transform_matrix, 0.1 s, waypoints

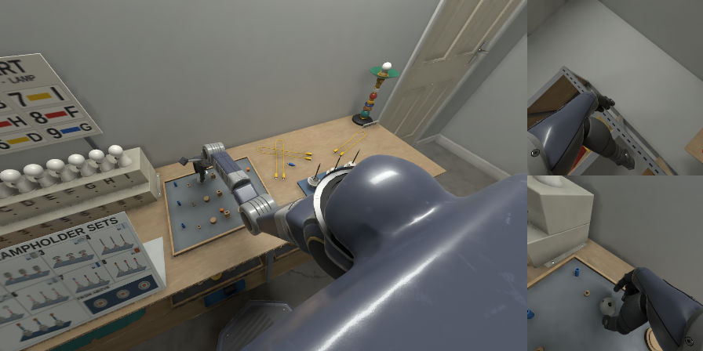R 704 -223 63, 5 25 -97, 98 -18 0, 33, tips 15 14 124, 15 79 125, 6 44 74, -10 40 66, -22 40 59. L 398 458 392, 34 71 -62, -45 -46 -77, 96, tips 15 12 123, 21 -106 124, 4 -106 125, -13 -107 122, -28 -104 102. Base. Head -43 49. Camera 90 -53 716, 47 -45 -76, -69 -73 0
right matrix: 0.169 0.984 0.047 0.704 0.952 -0.175 0.250 -0.223 0.255 0.003 -0.967 0.063; gripper: 0.033; thumb: 0.015 0.014 0.124; index: 0.015 0.079 0.125; middle: 0.006 0.044 0.074; ring: -0.010 0.040 0.066; little: -0.022 0.040 0.059
left matrix: 0.825 -0.454 0.336 0.398 -0.539 -0.456 0.708 0.458 -0.168 -0.765 -0.621 0.392; gripper: 0.096; thumb: 0.015 0.012 0.123; index: 0.021 -0.106 0.124; middle: 0.004 -0.106 0.125; ring: -0.013 -0.107 0.122; little: -0.028 -0.104 0.102
base: 0.000 0.000 0.000
head: -0.757 0.858

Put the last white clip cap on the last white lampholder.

right matrix: 0.169 0.984 0.047 0.704 0.952 -0.175 0.250 -0.225 0.255 0.003 -0.967 0.062; gripper: 0.032; thumb: 0.015 0.013 0.124; middle: 0.007 0.044 0.074; ring: -0.010 0.040 0.065
left matrix: 0.825 -0.454 0.336 0.398 -0.539 -0.457 0.707 0.458 -0.168 -0.765 -0.622 0.392
head: -0.749 0.859
